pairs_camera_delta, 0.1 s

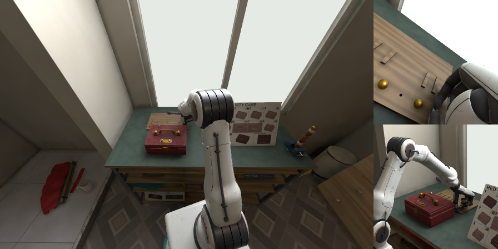R -14 12 1013, 0 78 63, 7 -63 77, 0, tips 24 51 155, 26 80 157, 9 62 92, -14 58 82, -31 58 74. Base. Camera 709, 0 -74 -68

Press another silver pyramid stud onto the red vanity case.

position x=+0 y=-10 z=-9 rotation rx=+0.1 ry=+0.0 rz=+0.1 thumb thumb_x=+0 thumb_y=+5 thumb_z=-2 index index_x=+1 index_y=-5 index_z=-2 middle middle_x=+0 middle_y=+1 middle_z=-3 ring ring_x=+0 ring_y=+0 ring_z=-2 little little_x=+0 little_y=+1 little_z=-2
